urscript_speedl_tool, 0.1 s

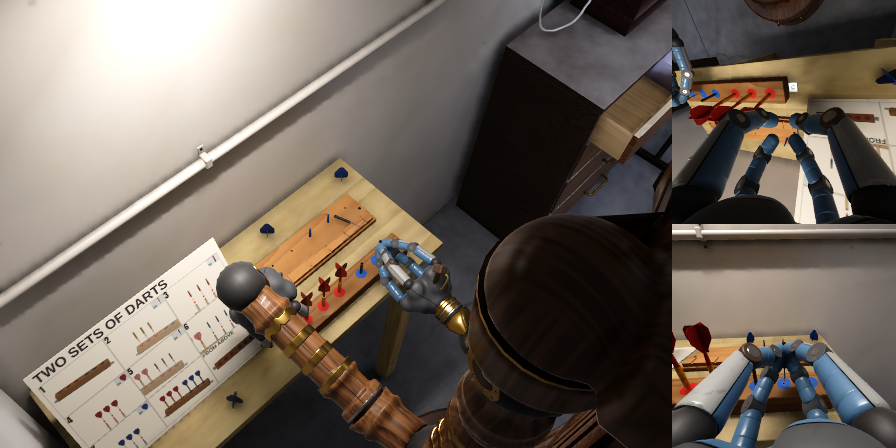R 153 1321 787, -66 -1 75, 51 72 47, 0, tips 0 -9 179, 11 0 179, 1 11 179, -11 1 179. L -78 1280 610, 16 95 29, -10 30 -95, 28, tips 0 24 178, 24 0 179, 0 -24 179, -24 0 179. Base. Camera 1431, 3 84 54, 100 -3 0

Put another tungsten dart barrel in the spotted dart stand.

speedl(in_tool([-0.032, 0.033, 0.017, 0.13, 0.12, 0.06]), a=5) # right
rq_move(255) # right
set_thumb([0.000, 0.000, 0.000]) # right
set_index([0.000, 0.000, 0.000]) # right
set_middle([0.000, 0.000, 0.000]) # right
set_ring([0.000, 0.000, 0.000]) # right
speedl(in_tool([0.000, 0.000, 0.000, 0.00, 0.00, 0.00]), a=5) # left
rq_move(218) # left
set_thumb([0.000, 0.000, 0.000]) # left
set_index([0.000, 0.000, 0.000]) # left
set_middle([0.000, 0.000, 0.000]) # left
set_ring([0.000, 0.000, 0.000]) # left
set_base([0.000, 0.000, 0.00])
